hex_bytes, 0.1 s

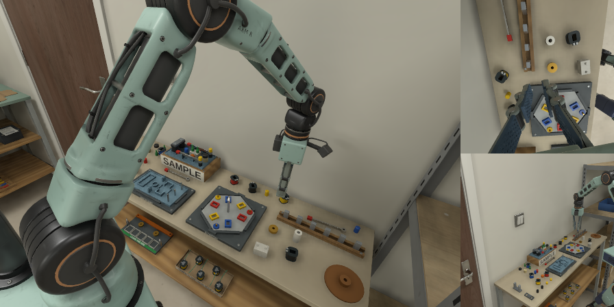R 185 483 539, -2 100 -1, -31 -2 -95, 22. Base. Camera 1467, 3 56 83, 100 -6 0

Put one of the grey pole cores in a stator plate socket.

8FC7D78C88018098B2D7B800800800
